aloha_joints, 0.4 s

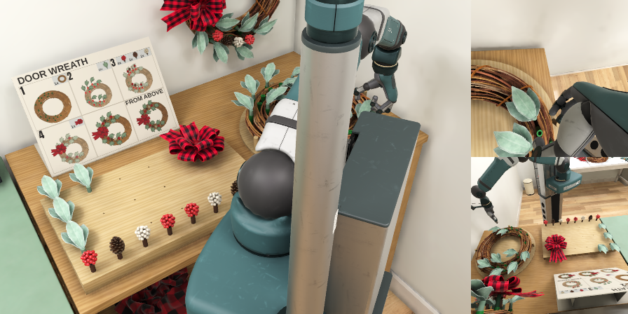R joints 95 62 57 61 80, 33 -656 113, 60 5 -80, -80 -7 -60, 27, tips 16 13 115, 18 67 108, 6 43 74. Torso joints 716. Base. Camera -165 584 940, 34 -69 -64, -91 -42 -3
[1.666, 1.084, 0.994, 1.060, 1.393, 0.28, 0.016, 0.013, 0.115, 0.018, 0.067, 0.108, 0.006, 0.043, 0.074, 0.716, 0.000, 0.000, 0.000]

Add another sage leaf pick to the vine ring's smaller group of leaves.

[1.640, 1.001, 1.111, 1.024, 1.370, 0.18, 0.017, 0.023, 0.106, 0.017, 0.067, 0.108, 0.006, 0.043, 0.075, 0.717, 0.000, 0.000, 0.000]
